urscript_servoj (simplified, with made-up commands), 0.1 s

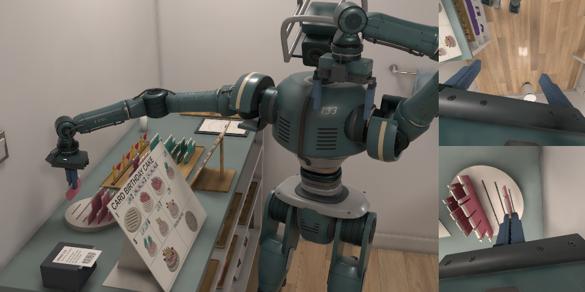R joints 57 77 -63 43 -91 82 -56, 355 -719 113, 0 0 -100, 34 -94 0, 2. L joints 160 35 -114 96 -34 106 -123, 314 161 540, 0 0 -100, 0 100 0, 110. Torso joints 480. Base. Camera 1486 559 1001, -77 -48 -42, -53 85 -1
right: servoj([0.9978, 1.3459, -1.0944, 0.7421, -1.5934, 1.4248, -0.9784])
right: rq_move(251)
left: servoj([2.7871, 0.6148, -1.9815, 1.6745, -0.5896, 1.8485, -2.1482])
left: rq_move(0)
set_torso([0.480])
set_base([0.000, 0.000, 0.0000])

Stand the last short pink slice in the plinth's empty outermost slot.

right: servoj([0.9511, 1.3260, -1.1014, 0.7180, -1.5668, 1.3722, -0.9892])
right: rq_move(255)
